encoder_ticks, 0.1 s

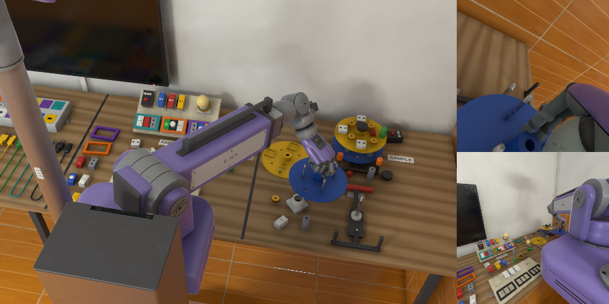R joints 34 81 29 -36 -81 92, 424 -380 182, 0 2 -100, -51 -86 -2, 23, tips 15 28 122, 24 66 123, 6 66 123, -8 28 64, -17 31 56. Torso joints 702. Base. Camera -623 -305 1312, 68 13 -72, 19 -98 0
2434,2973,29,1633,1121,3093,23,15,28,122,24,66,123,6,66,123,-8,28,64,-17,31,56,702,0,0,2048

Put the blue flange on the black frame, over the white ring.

2523,2972,36,1644,1286,2875,8,18,51,113,22,52,120,5,54,119,-8,28,63,-16,31,58,702,0,0,2048
